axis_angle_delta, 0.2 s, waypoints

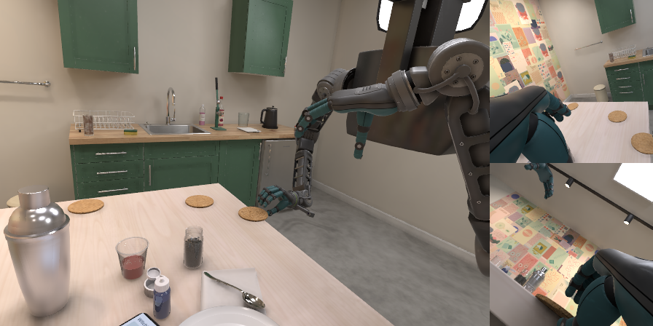R 314 -214 12, 92 13 -37, 35 16 93, 29, tips 15 25 124, 21 70 125, 4 68 125, -12 70 121. L 415 105 326, -5 -42 -91, -63 72 -30, 96, tips 15 12 123, 21 -106 124, 4 -106 125, -13 -107 122. Base. Camera 833 473 418, -50 -82 -28, -86 50 8

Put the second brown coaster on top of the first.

right position: 1.2 0.1 0.0; rotation: 0.03 1.00 -0.05 0.1; gripper: 2.1; thumb: 0.0 0.4 0.0; index: 0.0 -0.4 0.0; middle: 0.0 -0.5 0.0; ring: 0.0 -0.4 0.0
